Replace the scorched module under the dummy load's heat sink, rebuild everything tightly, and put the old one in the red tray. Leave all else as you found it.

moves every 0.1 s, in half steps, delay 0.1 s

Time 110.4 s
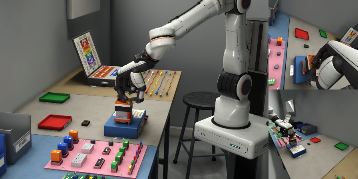C517 R495617599500600499433500574001t522549654i526583656m509562600r486557589l470556580e596525643

R501500499501596499500m500500496r500501496l500501497
R501500499501596499500t508528484m500500496r500501496l500501497
R501500499501596499500m500500496r500501496l500501497
R501500499500592497500m501501496r500501496l500501497
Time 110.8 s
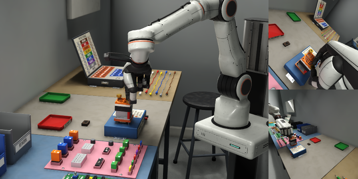C517 R495617598499600500499500600001t519549654i526582656m509562594r486558584l470558576e579531629

R499502499500564497500
R499502499500526497500t513529483i505475484m500502498r500502498l500501498
R500502500499506499500
hold
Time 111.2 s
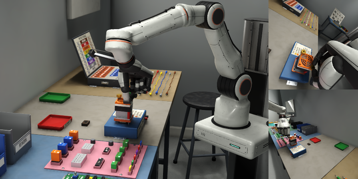C517 R495617598500600500543500590001t516550655i526582656m509563590r486559580l469559573e568537625

Rm500500499r499502499
Rt512525486i504479488r499501499
Rt506511495i502490496
R499500501t499500500i499500500m500500501r501499500
R496500502500498500500t499499500i499501500
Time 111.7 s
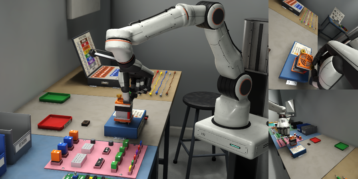C517 R496617597500600500543500590001t517550655i527582656m509564589r486561579l469560572e569537625

R499502501500492500500t500498500i500502500
R500502503500460500500t501497500i500502500
R502500504500422500500t501495500i499504500r500500501l500500501
R502498504500404500500t505494500i499506500m500499507r500497504l500499502
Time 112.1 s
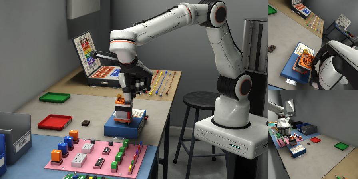C517 R495617598500600500523500597006t517547655i526585656m509564590r487560580l469559572e571536626

R502496504500398500500t506496500i499505500m500498510r499498508l501497508
R500498503500398500500t506499500i500502500m500498511r499499506l501498505
R500496503499400501500t504505500i500499500m500500509r499499510l501498509
R500496503497400503500t502508500i500496500r500499507
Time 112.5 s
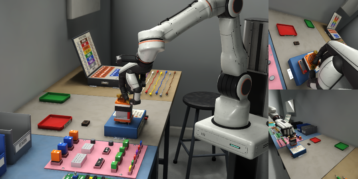C517 R495618598501600500449500586011t523543655i525590656m509561601r486558587l469557579e588527636

R500496503497402503500t501506500i501496500
R502498504499436501500t500498500i500495500
R502496504499482501500i501495500
R500498503497510503500t501506497i501493497m500500499r500500499l501500499
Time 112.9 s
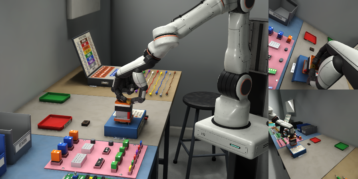C517 R495617599501600501411501545006t524547655i525586657m509562605r486557594l470556584e603524650

R500498500499522501500t502519491i503484490m500500496r500500496l501500497
R503500500500548500500t503528486i505476484m500500495l501501496
R503498500501576501500i505476485m500500495r500500496l501501496
R501498499501592501500t505527486i506474485m500500496r500500496l501501496
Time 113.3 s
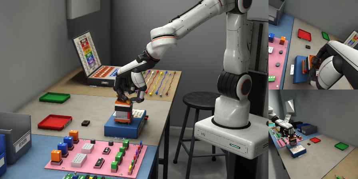C517 R495617598500600499427500568002t523550654i526583655m509562601r486557590l470556581e599524646

R501500499501596499500t506528485i505474485m500500496r500500496
R501500499500594497500t508528484m500500496r500501496l500500497
R503502497500594497500m500500496r500501496l500500497
R501502499503596497500t512528483m500500496r500501496l500501497
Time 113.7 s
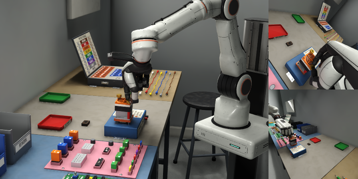C517 R495617598499600499490501599001t517550655i526582656m509562595r486557585l470557577e583529633

R500502497501592496500t514528483m500500496r499501496l500501497
R496504499500562497500
R496504499499524499500i504477486m500501497r499502498l500501498
R494502500
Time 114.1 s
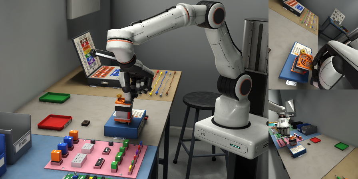C517 R496617597499600500543500590000t515551654i527581654m509562591r486558581l469558573e569537625

Rt516528482i504478487m500502499r500502499l500501499
Rt514524486i503481489m500501500
Rt506510495i501491496
R493500502t500499500i501500500m500499500r500499500
R493500502500496500500t500498500i501501500
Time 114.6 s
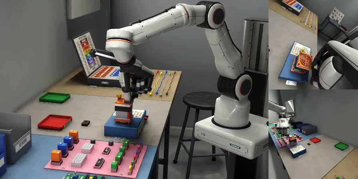C517 R496617597500600500544500590000t515551654i526581654m509564589r486560580l469559572e569537625

R493502502500492500500t500499500i501500500
R497488503500480497500t500499500i500499500
R499468504500468497500t500497500i500501500
R488468519500462500500t503492500i498508500m500499505r500500504l501497503
